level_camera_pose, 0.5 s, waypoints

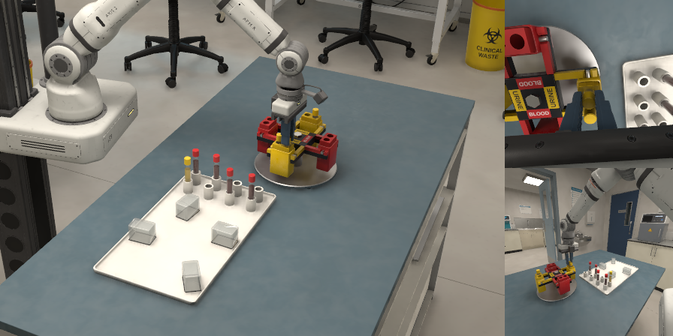R 119 952 1684, 0 100 1, -48 1 -88, 16. Base. Camera 1093, 2 53 85, 100 -3 0
R530738671500600501452501412016 B500500500

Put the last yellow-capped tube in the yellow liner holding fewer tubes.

R530737671500600501452501412027
